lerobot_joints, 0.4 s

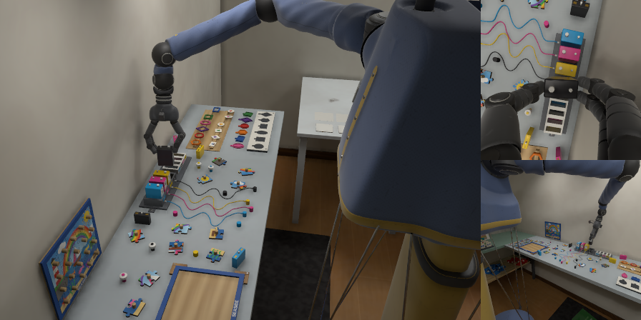R joints 89 52 -110 85 -62 14 116, 793 -392 972, -3 25 -97, 99 14 1, 55, tips 0 -39 177, 15 38 178, -15 38 178. Torso joints 883. Base. Camera 265 1012 1842, 14 -84 -53, -99 -17 1
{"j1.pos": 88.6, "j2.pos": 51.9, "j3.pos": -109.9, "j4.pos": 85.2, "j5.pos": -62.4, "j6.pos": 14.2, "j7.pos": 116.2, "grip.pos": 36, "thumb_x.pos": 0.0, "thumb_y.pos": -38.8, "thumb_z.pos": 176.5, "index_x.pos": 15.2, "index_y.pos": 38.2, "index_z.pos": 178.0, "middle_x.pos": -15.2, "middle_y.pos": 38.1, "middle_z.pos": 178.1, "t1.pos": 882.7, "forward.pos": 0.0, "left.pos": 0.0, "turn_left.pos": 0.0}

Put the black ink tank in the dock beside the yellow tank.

{"j1.pos": 84.9, "j2.pos": 51.5, "j3.pos": -110.2, "j4.pos": 83.4, "j5.pos": -57.3, "j6.pos": 11.7, "j7.pos": 121.9, "grip.pos": 26, "thumb_x.pos": 0.0, "thumb_y.pos": -21.9, "thumb_z.pos": 172.6, "index_x.pos": 15.2, "index_y.pos": 24.6, "index_z.pos": 175.2, "middle_x.pos": -15.2, "middle_y.pos": 25.5, "middle_z.pos": 175.0, "t1.pos": 883.5, "forward.pos": 0.0, "left.pos": 0.0, "turn_left.pos": 0.0}
